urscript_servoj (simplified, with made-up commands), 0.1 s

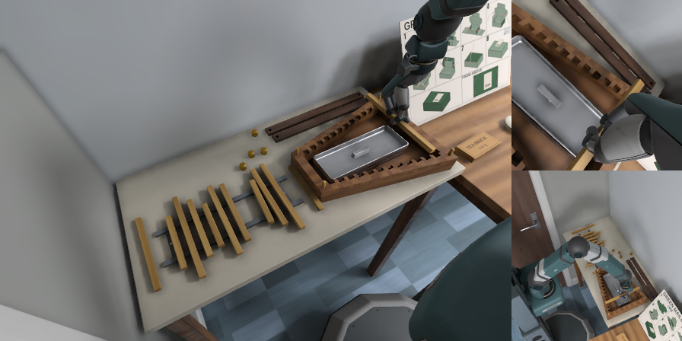R joints 25 38 111 27 -22, 449 -183 91, -56 2 -83, 83 -7 -56, 0, tips 28 60 111, 20 42 64, 5 43 116. Torso joints 686. Base. Camera 142 357 594, 58 -25 -78, -49 -87 -9
servoj([0.4417, 0.6667, 1.9382, 0.4760, -0.3784])
rq_move(255)
set_thumb([0.028, 0.060, 0.111])
set_index([0.020, 0.042, 0.064])
set_middle([0.005, 0.043, 0.116])
set_torso([0.686])
set_base([0.000, 0.000, 0.0000])

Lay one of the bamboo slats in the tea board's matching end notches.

servoj([0.4981, 0.7041, 1.8873, 0.4899, -0.4434])
set_thumb([0.025, 0.062, 0.109])
set_middle([0.005, 0.042, 0.115])
set_base([0.000, 0.000, 0.0002])
